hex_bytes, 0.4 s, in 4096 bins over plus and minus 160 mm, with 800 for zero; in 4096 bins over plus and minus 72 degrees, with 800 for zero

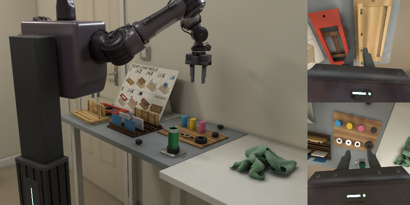R 203 298 1537, 0 100 0, 85 0 -53, 43. L -329 445 1860, 0 100 0, -86 0 -51, 22. Base. Camera 570, 0 25 97, 100 0 0

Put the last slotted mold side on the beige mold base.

80680D8078008008009CDB3B6097157FF7FEC0BB8F800800800
